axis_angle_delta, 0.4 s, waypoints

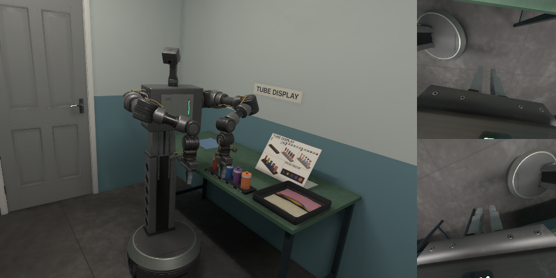R 529 -104 982, 0 -1 -100, -100 0 0, 16. L 530 105 981, 0 0 -100, 100 0 0, 16. Base. Camera 1732 -732 1636, -82 50 -30, 50 86 7

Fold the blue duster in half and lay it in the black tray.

right position: 0.0 -0.1 0.0
left position: 0.0 -0.1 0.0
base: -11.7 0.0 0.4
